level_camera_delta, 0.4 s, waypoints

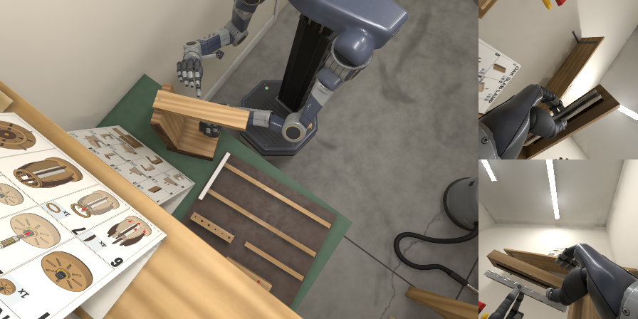R -138 918 464, 11 0 -99, -1 -100 0, 52, tips 15 13 125, 21 80 125, 4 80 125, -12 81 122, -27 82 109. L -86 966 374, -1 -100 2, 25 2 97, 12, tips 16 -32 124, 24 -59 125, 6 -59 125, -10 -42 56, -22 -41 51. Base. Camera 2103, 0 97 24, 100 0 0

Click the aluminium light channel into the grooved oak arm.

R500500499501500500500t500499500i500500500r500500500l500500500 L501500498500500500488t502479493i498510497m499511495r501501500l501500501 B500500500
